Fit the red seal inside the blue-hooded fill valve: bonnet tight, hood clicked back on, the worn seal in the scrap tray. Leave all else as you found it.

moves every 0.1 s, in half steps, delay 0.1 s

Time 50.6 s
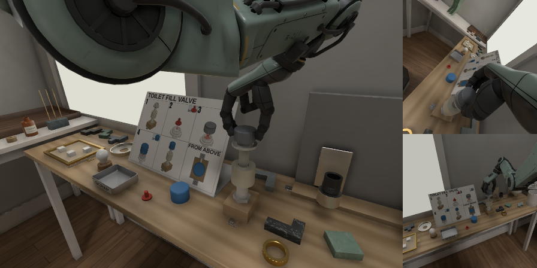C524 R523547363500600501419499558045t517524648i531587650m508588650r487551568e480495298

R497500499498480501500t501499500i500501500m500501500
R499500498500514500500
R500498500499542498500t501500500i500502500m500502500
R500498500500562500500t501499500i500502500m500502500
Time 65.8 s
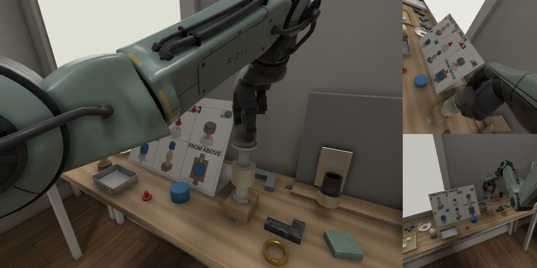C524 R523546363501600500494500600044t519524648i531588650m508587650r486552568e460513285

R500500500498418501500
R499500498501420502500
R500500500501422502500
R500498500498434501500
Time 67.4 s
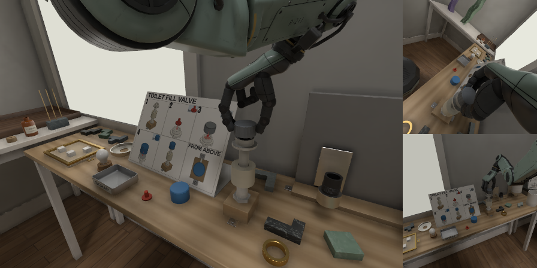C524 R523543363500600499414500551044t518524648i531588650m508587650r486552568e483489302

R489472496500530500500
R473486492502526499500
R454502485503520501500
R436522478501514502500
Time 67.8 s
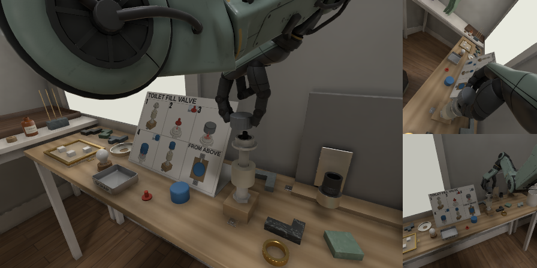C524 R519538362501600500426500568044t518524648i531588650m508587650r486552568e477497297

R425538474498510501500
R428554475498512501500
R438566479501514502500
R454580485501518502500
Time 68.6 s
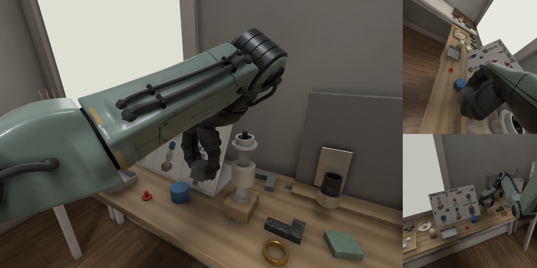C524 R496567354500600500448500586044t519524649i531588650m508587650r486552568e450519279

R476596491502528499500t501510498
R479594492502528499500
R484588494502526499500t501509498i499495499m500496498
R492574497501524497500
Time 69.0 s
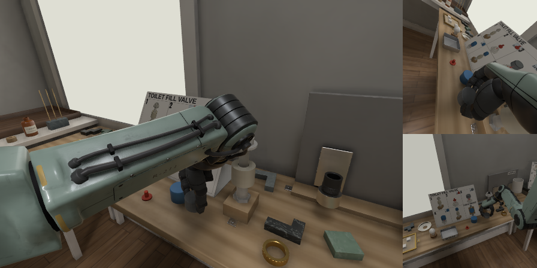C524 R491588352499600500467500594044t519524649i531588650m508587650r486552568e441523272

R497560499501520497500t501508499i499496499m500497499
R497542499501514497500t500503500i500499500m500499500
R500524500499510498500t500500501i501500500m500500501
R500510500t500499500i500501500m500501500
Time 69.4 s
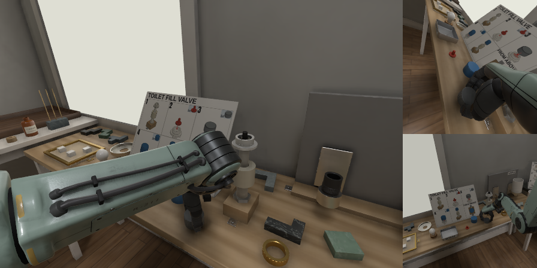C524 R490600352500600500480500598046t519523649i531588650m508587650r486552568e437524270

Ri500501500m500501500
Rt500499499i500502500m500502500
Rt500497500i500503500m500503500
Rt500493500i500506500m500507500r500498503
Ri500506500m500507500r501497507
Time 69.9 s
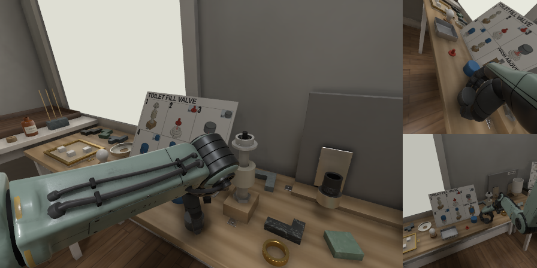C524 R490601352500600499481501598051t519520648i531591650m508590650r486552568e437524270

Rt500496500r501497508
Rr501498508
R500494500
R500484500r500500503
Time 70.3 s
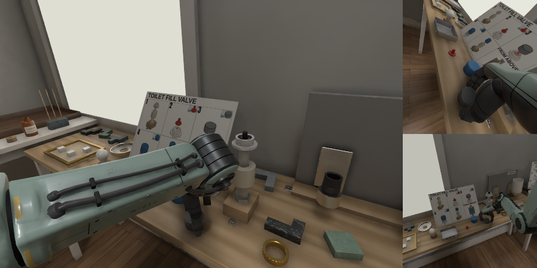C524 R490601352500600499481501598062t519515649i531596650m508596650r487548577e437524270

R500466500r500500502
R501446502503498501500
R504430505
R507420512t501501500i500499500m500499500
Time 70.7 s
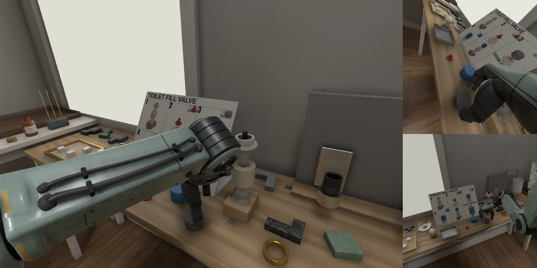C524 R490591352500600501480499598062t519515649i531596650m508596650r487548580e436525269

R514414522500498500500t501505500i500496500m500496500
R520412531t500508500i500492500m500492500
R522412536499498503500t500511500i500490500m500490500
R526412539501498502500t500511500i500489500m500489500
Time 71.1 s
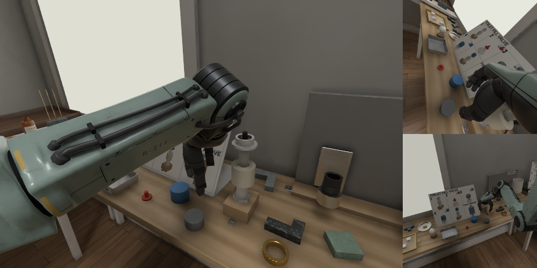C524 R494572357500600501479499598051t519521649i531591650m508591650r487548580e439524272

R535414535500498500500t500510500i500489500m500489500
R542420527500498500500t500510500i500489500m500489500
R557428515501498502500t500510500i500490500
R571436504501498502500t500509500i500495500m500494500
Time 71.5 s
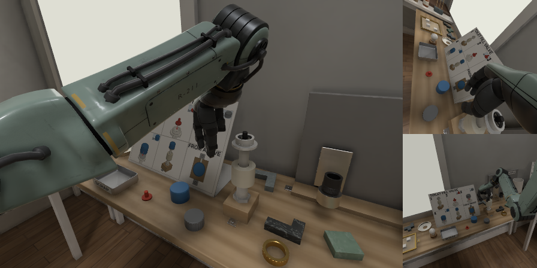C524 R502554364500600501478499597025t520533649i531577650m508577650r487548580e448519280

R577446497t500503500i500496500m500496500
R576454495500498500500t500501500i500499500m500499500
R563470494500496500500t500505498i499495499m500496498r500500499
R544490496t500502500i500499500m500499500r499500500
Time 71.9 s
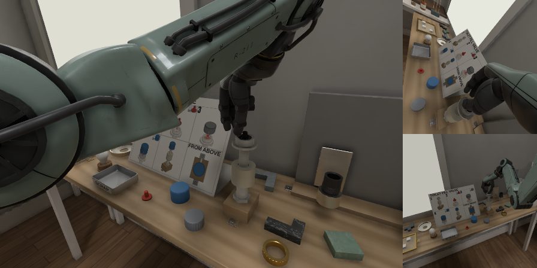C524 R518543364499600502476498597015t520539649i531572650m508573650r487548580e462512286

R523508497502498499500t500504499i499498499m500498499
R508518499t501507498i499497499m500497499r500501497
R502522499t500499500i500501500m500501500r501500500
R500516500
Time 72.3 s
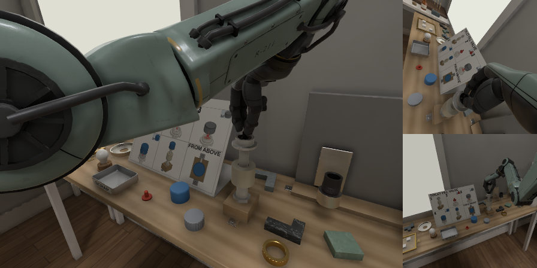C524 R523545363499600503475497597005t520545647i530569649m508570649r486549578e467509287

R500508500t499495502i501503501m500502501
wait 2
Rt499498501
Rt499499501
Rt500503500i500496500m500496500
R500500500t500505500i500495500
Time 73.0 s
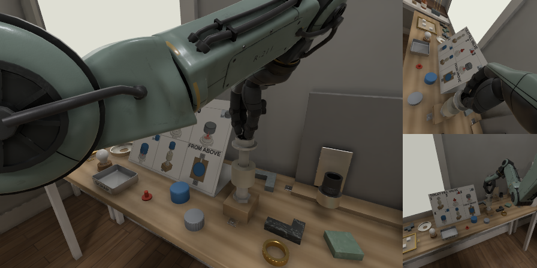C524 R523546363500600503475497597011t520542649i531571650m508572650r487548579e466509287

Rt500505500i500495500m500495500
Rt500505500i500495500m500495500
Rt499500500i500499500m500495500
Rt500504498i499498499m500499499
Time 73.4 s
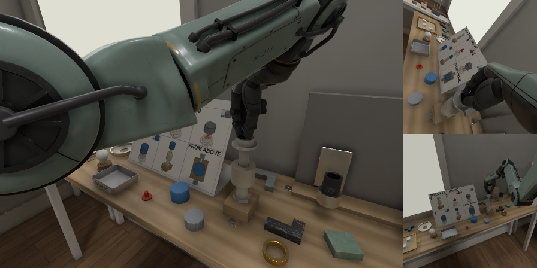C524 R523546363500600503475497597003t520545649i531567651m508567650r487548579e466510287

R500498500t500509497i499496498m499498498r499500498
R500494500500498500500t501512496i499495498m499498498r500500496
R500484500t501509497
R498474501500498500500r500500496
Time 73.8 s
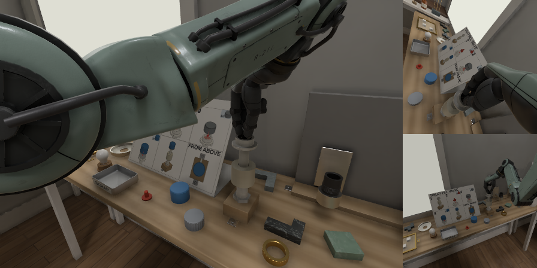C524 R523546363500600503474497597001t519546649i531567650m508566650r487548577e467509287

R487476506500496500500r500500497
R472484510500494500500r500500497
R451502517r500501497
R432518525498496501500
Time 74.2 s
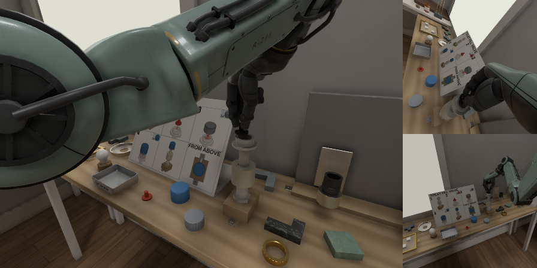C524 R520541364500600503471497596001t519547648i531567650m508566649r487548573e466509288

R417530530500494500500t501508498m500496498r500501497
R411534530501496502500r500501497
R411538530501496502500
R411538530500496500500t501509497i498495498r500501498
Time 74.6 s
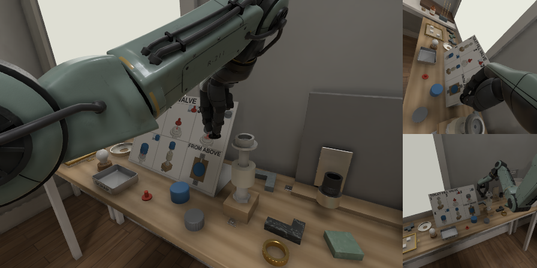C524 R503547370499600502468498595001t519547648i531567650m508566649r487550569e456515287

R409538531500496500500i498494498r499502499
R410538533501494502500
R411540532501494502500t502510497
R412542529502496499500m500496498
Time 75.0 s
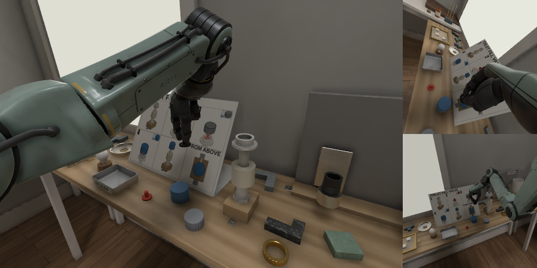C524 R483555377499600502465498594000t519547648i531567650m508566649r486552568e445519286

R412544529502496499500
R414548528501496502500
R414550528501496502500
R417550530503494501500
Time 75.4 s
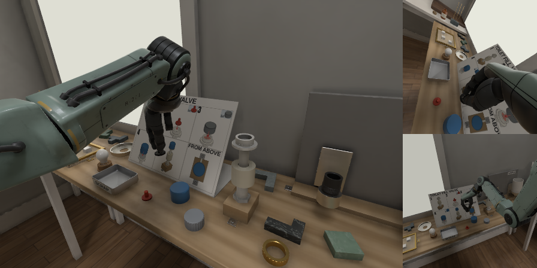C524 R463565384499600502462498592000t520547648i531567650m508566649r486552568e437521284

R417550530
R416550528502496499500
R414550528502494499500
R415550530
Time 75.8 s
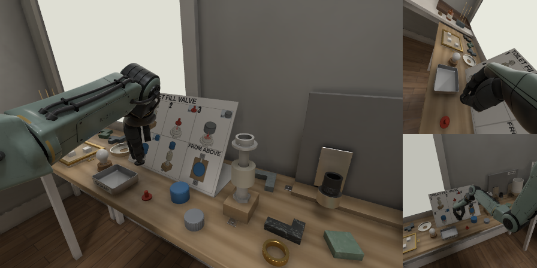C524 R445576390499600502458498591000t520547648i531567650m508566649r486552568e431522284

R422546527501496502500
R432540523501496502500
R451530517
R470518511503498501500
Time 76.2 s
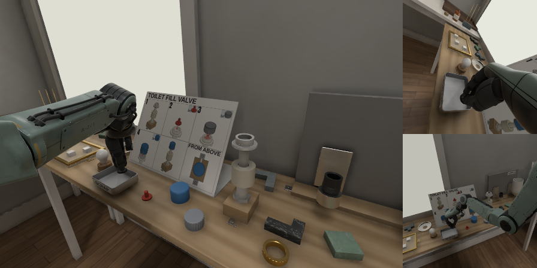C524 R428587396499600501455498589000t520547648i531567650m508566649r486552568e427521287

R485508506
hold
hold
R500508500
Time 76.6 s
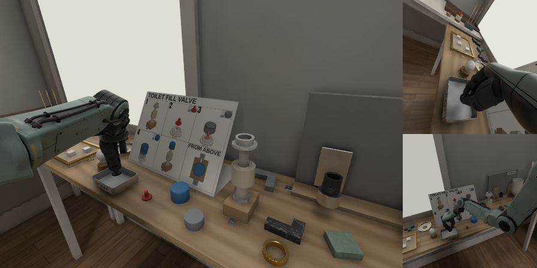C524 R423589398499600502455498589000t520547648i531567650m508566649r486552568e426521288

R500518500
R498532501
R498540501t501508498i499494498m500497499
R497534499t500503499i500498499m500499499
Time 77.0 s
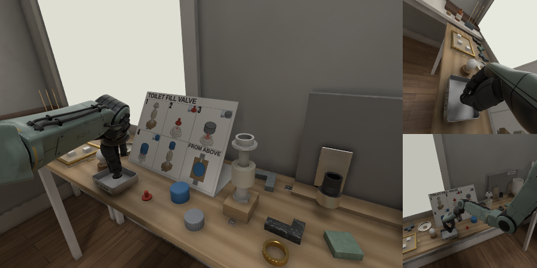C524 R423593398499600502455497589000t520547648i531567650m508566649r486552568e426521289

R499522498t500499500i500501500m500501500
R500510500
Rt500499500i500502500m500501500
Rm500502500
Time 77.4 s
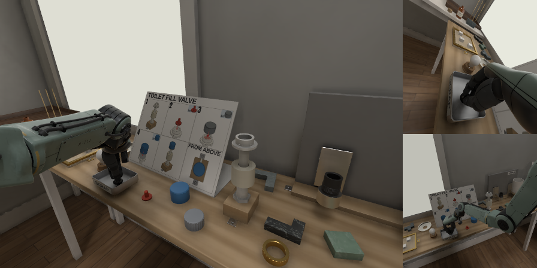C524 R423598398499600502455497589003t519545649i531568650m508567649r486552568e426520290

Rt500497500i500504500m500504500
Rt500493500i500508500m500509501r500499503
Ri499507500r500499506
Ri500503500m500504501r500499506
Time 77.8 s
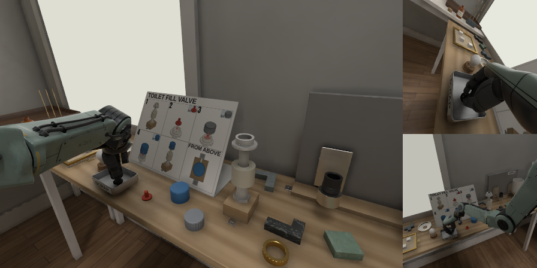C524 R423599398499600502455497589010t519542649i531572650m508571649r486552568e426521290

Rt500499500i500499500m500499500r500499506
Rt500497500i500501500m500501500r501499505
Rr501498505
hold
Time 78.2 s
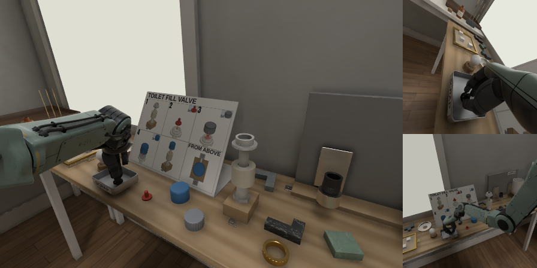C524 R423599398499600502455497589018t519538649i531575650m508574650r486550576e426521290

Rr500499502
R500496500500502500500
R500488500500504500500
R499476498500508500500
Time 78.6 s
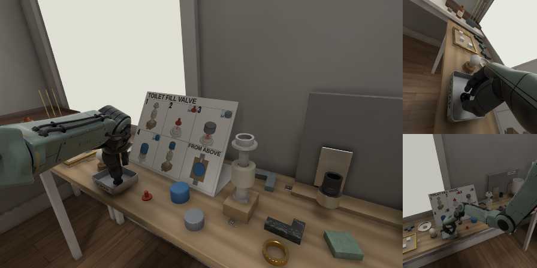C524 R423598398499600502455497589022t519535649i531577650m508576650r487548579e426521290

R501462497500514500500
R512458493502518499500
R523464483502520499500t501501500i500499500
R544482470501522502500
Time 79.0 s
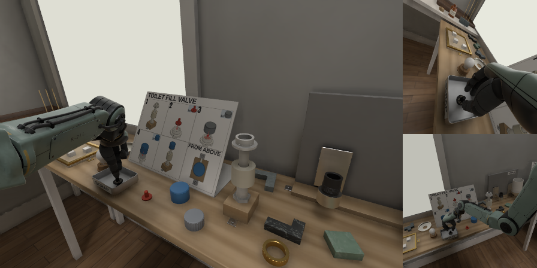C524 R424591397499600503464497593022t519535649i531577650m508576650r487548580e425522285

R563496460501522502500t501505499i500498499m500498499r500500499
R574508450500522500500t500502500i500498500m500498500r500500501
R581516445500522500500t500502500i500499500m500499500r499500500
R578518449502520499500t500505499i500498500m500498500r500500498
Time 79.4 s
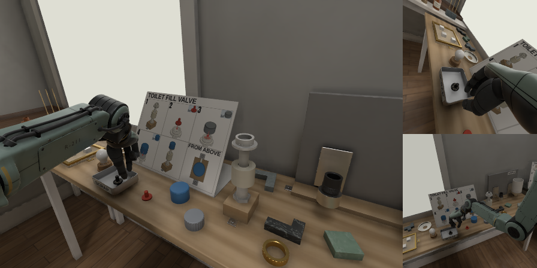C524 R436589389499600504480495598017t520539648i531575649m508575649r487548579e425525275

R568514455501518497500t499500500i500499500m500499500r501500500
R551512467499512498500t500502500i500499500r501500500
R532508479499508498500t500497501i500501501
R515504489t500499500i500500501r499500501
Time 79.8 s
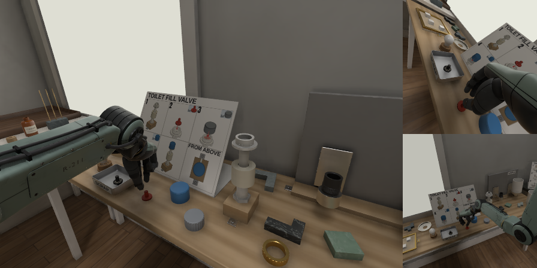C524 R451592379499600505493494600015t519540648i531573650m508574649r487548579e425526268

Ri501500500
Ri500499499
R500500500
hold
R500504500
